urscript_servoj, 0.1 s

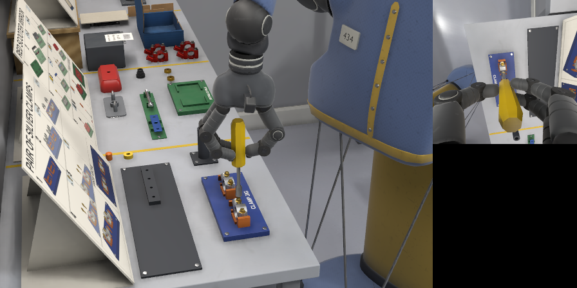R joints 142 5 -126 120 -43 30 -124, 578 82 148, 5 -4 -100, 82 -57 6, 18, tips 0 -21 158, 15 19 160, -15 20 160. Torso joints 516. Base. Camera 1287 977 813, -52 -70 -49, -80 60 -2
servoj([2.4857, 0.0797, -2.1920, 2.0996, -0.7435, 0.5224, -2.1607])
rq_move(225)
set_thumb([0.000, -0.021, 0.158])
set_index([0.015, 0.019, 0.160])
set_middle([-0.015, 0.020, 0.160])
set_torso([0.516])
set_base([0.000, 0.000, 0.0000])

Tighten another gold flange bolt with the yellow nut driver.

servoj([2.4821, 0.0711, -2.2016, 2.1038, -0.7331, 0.5092, -2.1506])
rq_move(249)
set_thumb([0.000, -0.017, 0.157])
set_index([0.015, 0.016, 0.158])
set_middle([-0.015, 0.017, 0.159])
set_base([0.000, 0.000, 0.0004])
